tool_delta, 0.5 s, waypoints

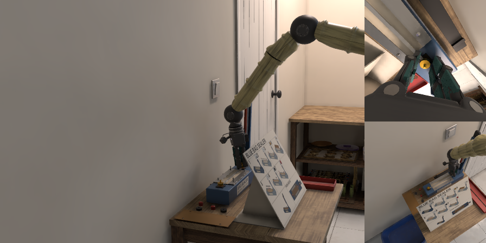R 251 594 1987, 14 99 1, -9 1 100, 31. Base. Camera 691, -1 19 98, 100 3 0

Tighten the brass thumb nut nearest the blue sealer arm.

R498499500486499401500
